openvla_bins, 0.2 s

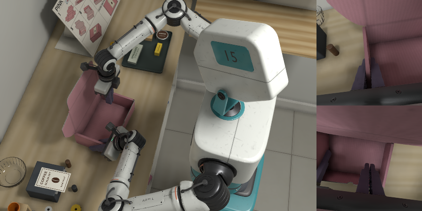R -195 -23 1730, -4 52 85, 36 -79 50, 3. L -257 164 1730, -68 15 72, 36 -79 50, 9. Base. Camera 2399, 2 -53 -85

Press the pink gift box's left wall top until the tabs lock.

113 153 110 130 126 130 0 128 128 128 128 128 128 14 128 128 128
